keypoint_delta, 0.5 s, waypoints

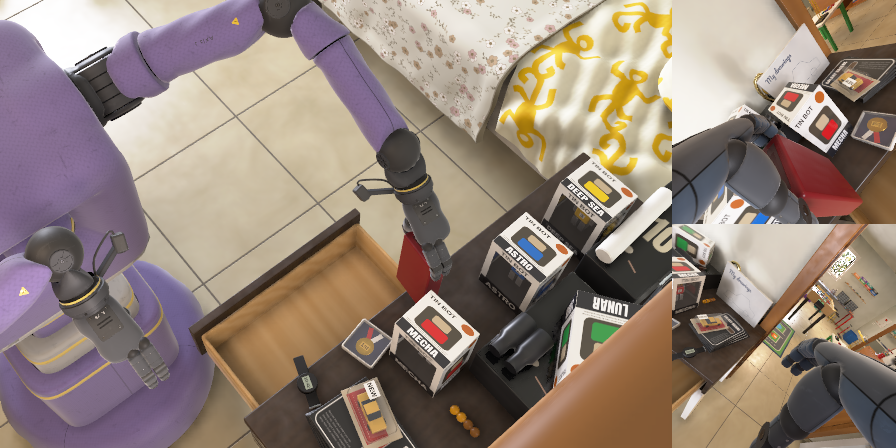R -278 1075 389, 0 100 0, 64 0 -77, 83, tips 17 -11 104, 26 92 107, 7 92 107. L 158 1222 627, 10 99 1, -51 4 86, 83, tips 17 9 105, 26 -92 106, 7 -92 106. Camera 2162, 0 87 48, 100 -1 0

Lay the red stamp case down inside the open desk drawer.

R500500500500500500500500500 L415527553446498434445489462t500474504i500522502m500512502
